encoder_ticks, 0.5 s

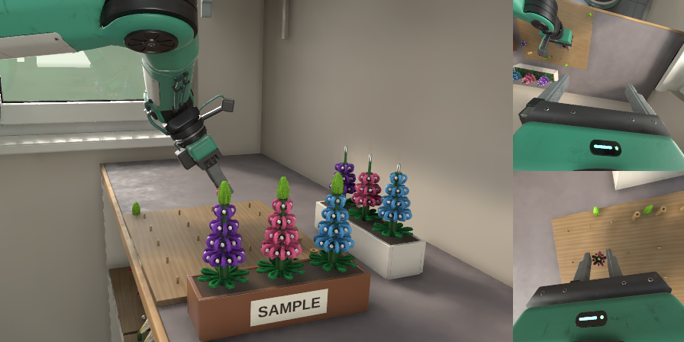R joints 99 31 -116 110 -123 65 93, 624 -115 86, 51 -2 -86, -3 -100 1, 29. L joints 118 18 -91 72 -67 105 -123, 626 62 432, 0 0 -100, 0 100 0, 110. Torso joints 602. Base. Camera 315 -996 358, 38 89 -25, 92 -39 2
3180,2398,725,3301,646,2793,3104,29,3389,2249,1009,2871,1290,3237,653,110,602,0,0,2048

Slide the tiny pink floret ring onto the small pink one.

3238,2476,729,3193,765,2728,2889,0,3389,2249,1010,2869,1290,3238,652,110,600,0,0,2048
